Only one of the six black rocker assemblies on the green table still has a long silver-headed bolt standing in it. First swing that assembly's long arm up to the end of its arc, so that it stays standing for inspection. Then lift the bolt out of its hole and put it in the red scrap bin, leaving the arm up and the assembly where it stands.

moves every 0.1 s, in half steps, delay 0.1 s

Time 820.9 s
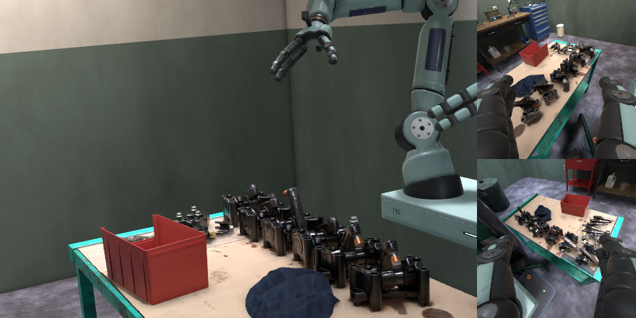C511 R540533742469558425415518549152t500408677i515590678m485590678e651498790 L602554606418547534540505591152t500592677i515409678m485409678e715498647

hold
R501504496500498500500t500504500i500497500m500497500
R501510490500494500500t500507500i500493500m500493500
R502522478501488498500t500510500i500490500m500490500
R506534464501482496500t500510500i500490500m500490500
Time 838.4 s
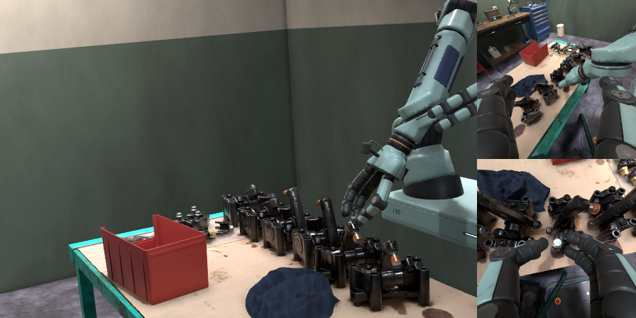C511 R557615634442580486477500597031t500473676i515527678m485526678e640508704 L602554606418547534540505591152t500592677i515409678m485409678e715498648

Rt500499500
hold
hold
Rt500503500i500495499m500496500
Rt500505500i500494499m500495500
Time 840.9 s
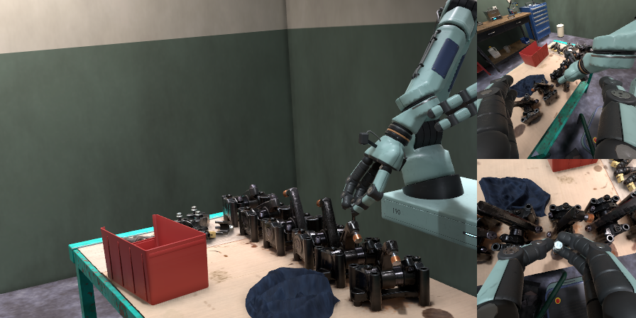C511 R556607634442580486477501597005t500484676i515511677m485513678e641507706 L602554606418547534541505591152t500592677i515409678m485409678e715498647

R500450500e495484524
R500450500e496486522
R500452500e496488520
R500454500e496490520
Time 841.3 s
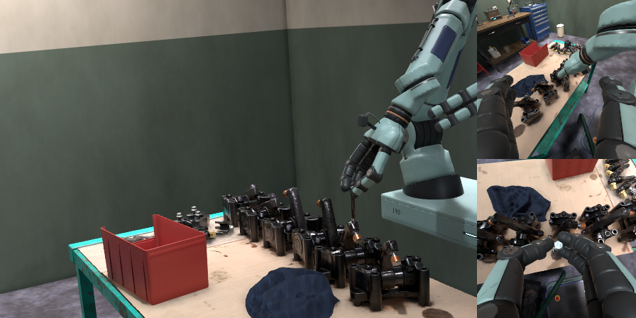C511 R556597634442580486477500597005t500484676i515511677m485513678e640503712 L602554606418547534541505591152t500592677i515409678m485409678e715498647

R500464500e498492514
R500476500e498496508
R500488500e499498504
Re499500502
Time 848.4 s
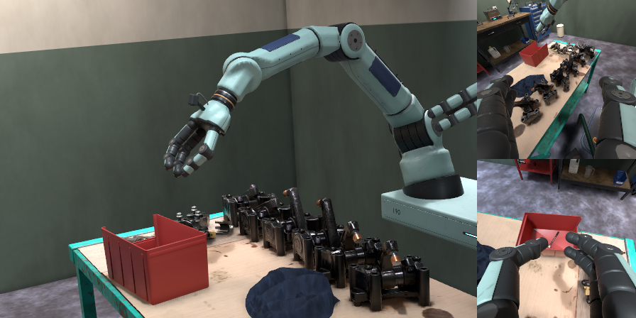C511 R458577639443571458441501581030t500473676i515526678m485526678e566517723 L602554606418547534541505591152t500592677i515409678m485409678e715498647

R512484508
hold
hold
hold
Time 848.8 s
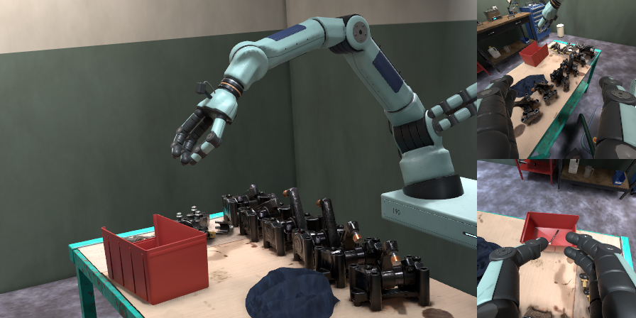C511 R461573642444572459441501581030t500473676i515526678m485526678e569513726 L602554606418547534541505591152t500592677i515409678m485409678e715498647

R499500502
hold
hold
hold
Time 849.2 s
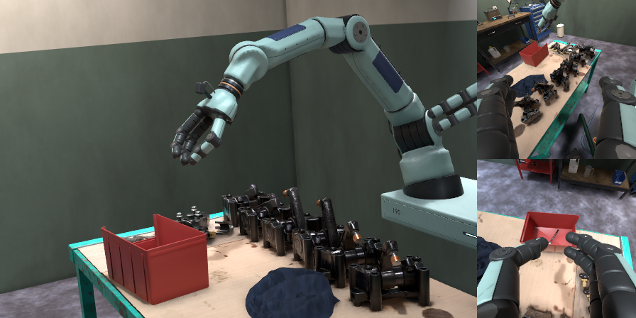C511 R461573642444572459441501581030t500473676i515526678m485526678e569513726 L602554606418547534541505591152t500592677i515409678m485409678e715498648

hold
hold
hold
hold
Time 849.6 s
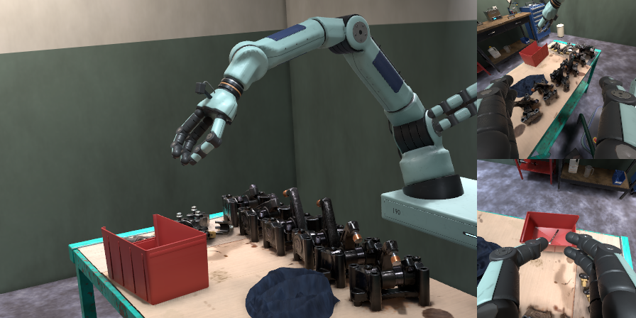C511 R461573642444572459441501581030t500473676i515526678m485526678e569513726 L602554606418547534541505591152t500592677i515409678m485409678e715498648

done
